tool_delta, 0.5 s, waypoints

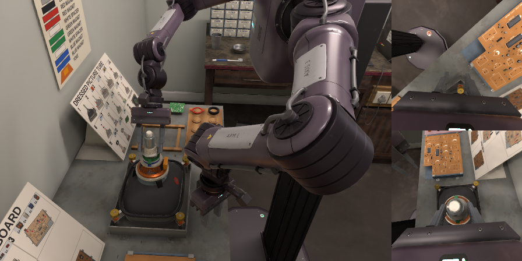R -123 601 681, -2 84 -54, -100 0 4, 50. L 55 674 494, 0 100 0, -74 0 -67, 38. Base. Camera 834, 1 61 79, 100 -2 0

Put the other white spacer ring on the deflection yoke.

R497500506500500500492 L501501500 B500500500
